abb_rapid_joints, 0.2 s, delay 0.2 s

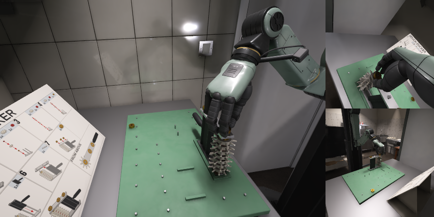R joints -10 -3 131 16 -94 -22, 471 144 189, 0 -1 -100, 78 62 0, 28, tips 19 32 149, 31 80 150, 8 80 150, -13 48 80. Torso joints 816. Base. Camera 631 481 422, 2 -89 -46, -100 0 -4
MoveAbsJ [-10.0,-3.0,130.5,16.4,-93.8,-22.5], vmax, fine, tool0;
g_MoveTo 28.4;
Set_thumb [19.4,32.5,148.5];
Set_index [30.9,79.9,149.6];
Set_middle [7.9,79.9,149.6];
Set_ring [-13.3,48.4,79.7];
Set_torso [815.6];
Set_base [0.0,0.0,0.0];

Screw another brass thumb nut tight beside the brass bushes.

MoveAbsJ [-9.9,-2.9,130.4,16.5,-93.9,-22.4], vmax, fine, tool0;
g_MoveTo 25.2;
Set_thumb [19.4,35.0,148.5];
Set_index [30.9,77.4,149.6];
Set_middle [7.9,77.4,149.6];
Set_ring [-13.2,48.5,79.2];
Set_base [0.1,0.0,0.0];
